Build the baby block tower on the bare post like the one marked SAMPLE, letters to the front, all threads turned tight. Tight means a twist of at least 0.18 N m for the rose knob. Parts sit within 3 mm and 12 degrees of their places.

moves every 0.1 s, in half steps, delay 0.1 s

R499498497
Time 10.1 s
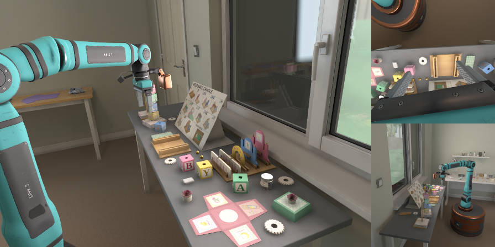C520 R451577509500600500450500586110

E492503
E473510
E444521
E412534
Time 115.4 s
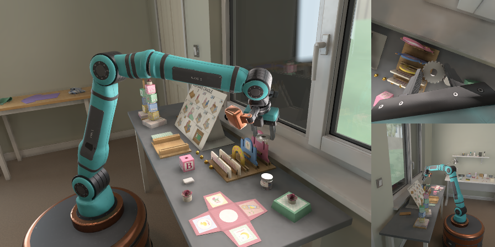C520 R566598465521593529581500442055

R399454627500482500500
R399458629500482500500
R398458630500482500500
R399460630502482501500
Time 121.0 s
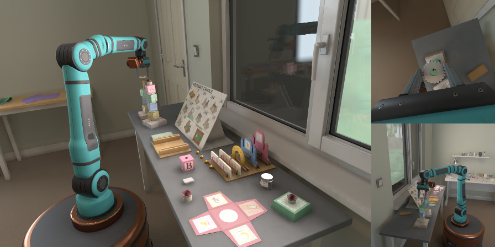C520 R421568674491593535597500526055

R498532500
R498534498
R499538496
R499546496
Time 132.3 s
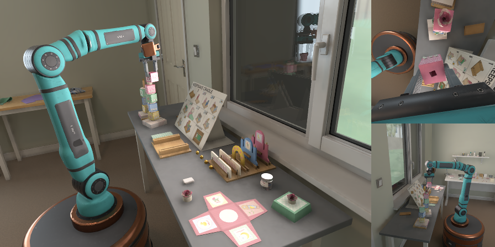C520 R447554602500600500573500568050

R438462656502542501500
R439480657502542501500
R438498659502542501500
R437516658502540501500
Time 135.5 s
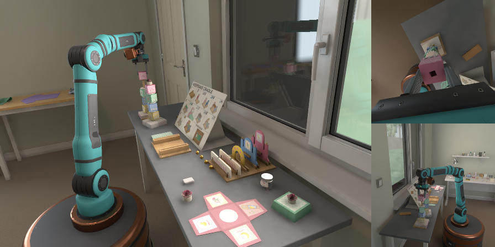C520 R421564673500600500598500518050

R498534498
R498540498
R500546498
R500550498
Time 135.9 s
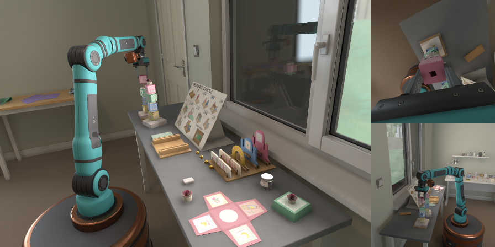C520 R421570673500600500598500518050

R500544498
R498534498
R498518498
hold
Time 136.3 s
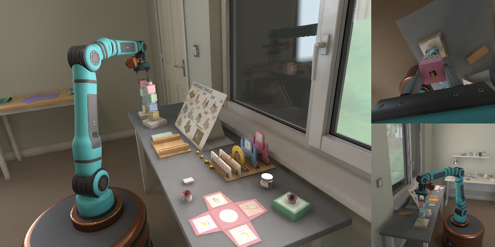C520 R421578673500600500598500518050

R498500498
hold
hold
R498500498500502500522
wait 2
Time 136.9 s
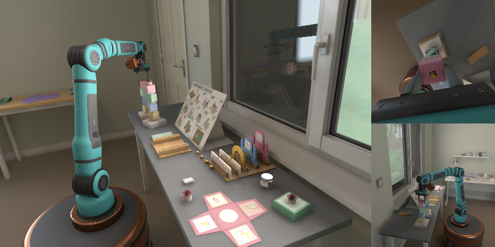C520 R421578673500600500598500518056

hold
R501484496
R501466496
R505442485500498500500
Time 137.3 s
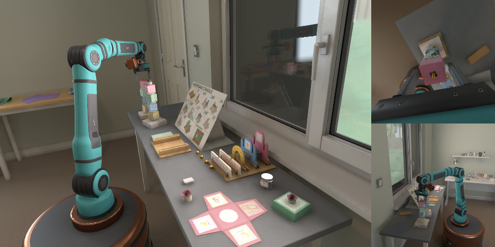C520 R421578673500600500599500517072

R512420464500496500500
R527414431500492500500
R542422394500490500500
R555440368500488500500
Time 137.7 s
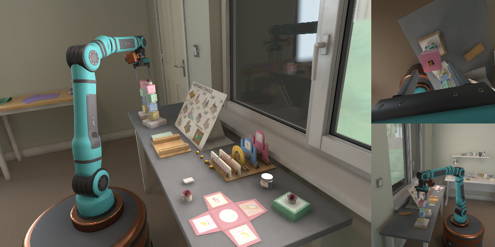C520 R423568668500600500598500519072

R560458351500486500500
R561474344500486500485
R561484340500486500500
R558494340500486500500
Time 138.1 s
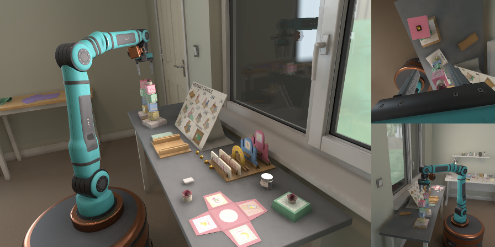C520 R432560646500600500596500526060

R555504337500484500500
R553516338498484499500
R550524337499484497500
R547532337499484497500
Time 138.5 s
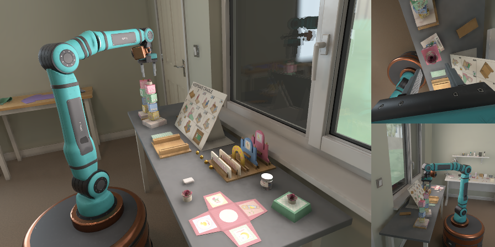C520 R442560620499600501594501535057

R545536337499484497500
R543540340498484499500
R542542340498484499500
R542544339498484499500
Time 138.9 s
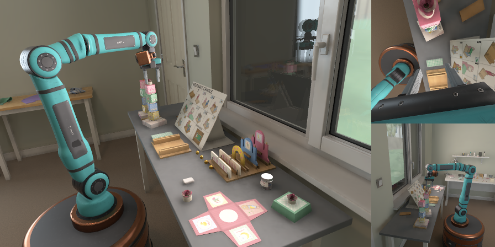C520 R449566594499600501590500543057

R543544340497484498500
R542546340497484498500
R540546340497484498500
R540546339498484499500
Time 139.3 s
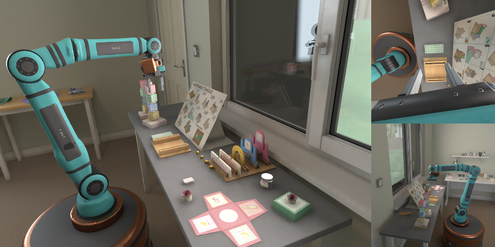C520 R456573568499600501586500552057

R541546340498484499500
R541546341497484497500
R541546340497482497500
R542546338497482497500
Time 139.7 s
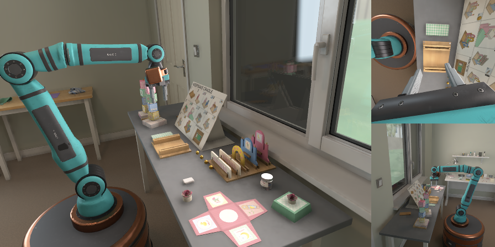C520 R463581542499600502580500559057

R540546338499484499500
R541546338496484499500
R541546338496484499500
R541548339496484498500
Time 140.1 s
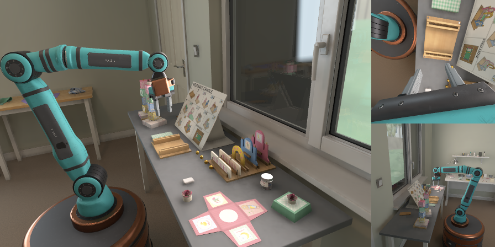C520 R470588516500600502574499567057

R542548339497484500500
R541548338497484500500
R542548339497484500500
R541548338499484498500
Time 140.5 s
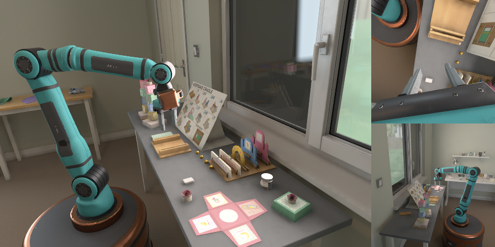C520 R477596490499600501568500574057

R541548339499484498500
R541550340497482500500
R541554341497482499500
R539560343497484499500
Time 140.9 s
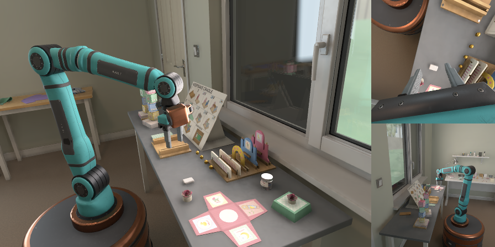C520 R484604464500600502560499580057

R540568347497484499500
R534576361497486499500
R528582386497488499500
R518578420497492499500
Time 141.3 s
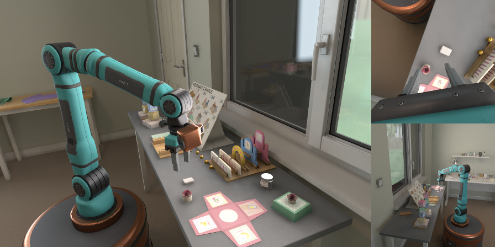C520 R490615440499600501553499585057

R510568454
R503548480
R501528493
hold
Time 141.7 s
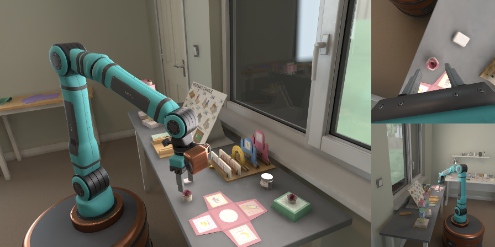C520 R493627429499600501550500587057

hold
hold
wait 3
R497496504
R496496505
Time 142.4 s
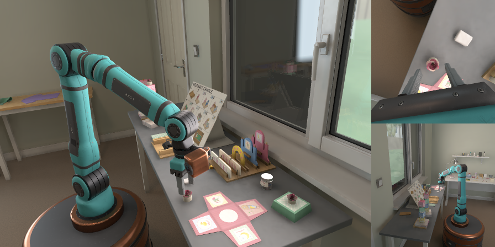C520 R493628429500600500550500587057

hold
hold
hold
R497510499
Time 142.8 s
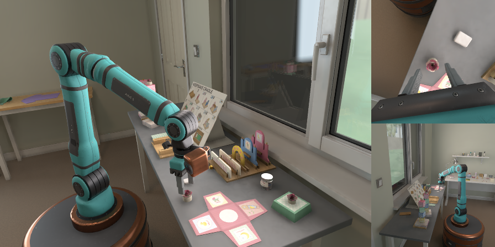C520 R493628430500600500550500587057

R496524497
R496540497
R496546497
R497540499
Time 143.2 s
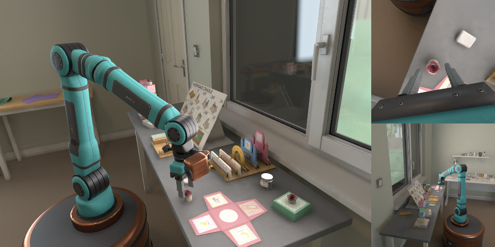C520 R493633429500600500550500587057

R498530501
R498516501
hold
hold
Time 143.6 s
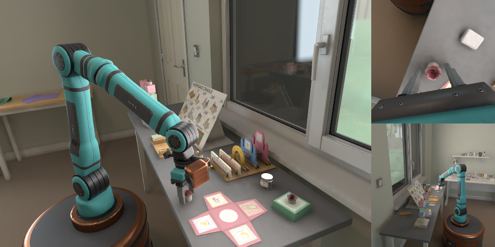C520 R493638429500600500550500587057

hold
R498498501499500498467
hold
hold
R498496501500500500500
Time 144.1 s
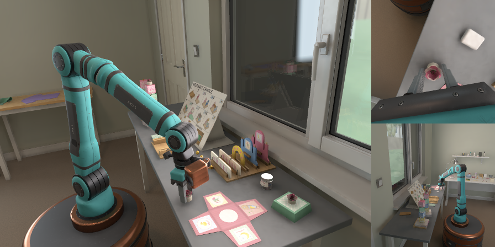C520 R493638429500600500550500587037

R498494501
R497478499
R497458502500498500500
R491432517500490500500
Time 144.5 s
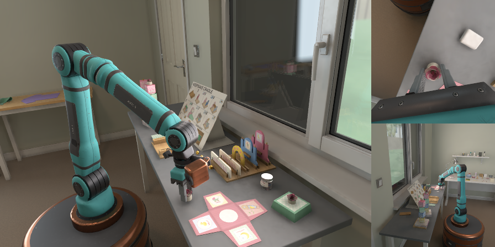C520 R493636429500600500550500587036

R483416539500478500500
R471412571500460500500
R460416598500446500500
R451426622502432499500
